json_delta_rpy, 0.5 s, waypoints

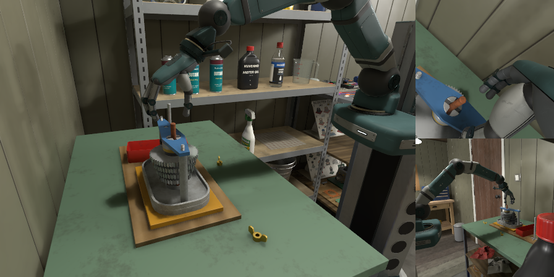R 736 186 1004, 1 -1 -100, 96 26 0, 59, tips 15 10 124, 24 84 125, 7 84 125. Camera 716 764 1176, -11 -92 -38, -99 12 1

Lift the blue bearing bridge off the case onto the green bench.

{"arm": {"position": {"x": -0.4, "y": 1.1, "z": -47.9}, "rotation": {"roll": 0.1, "pitch": 0.0, "yaw": 0.1}, "thumb": {"thumb_x": 0.1, "thumb_y": 0.1, "thumb_z": 0.0}, "index": {"index_x": -0.1, "index_y": 1.0, "index_z": -0.1}, "middle": {"middle_x": 0.0, "middle_y": -0.1, "middle_z": 0.0}}}
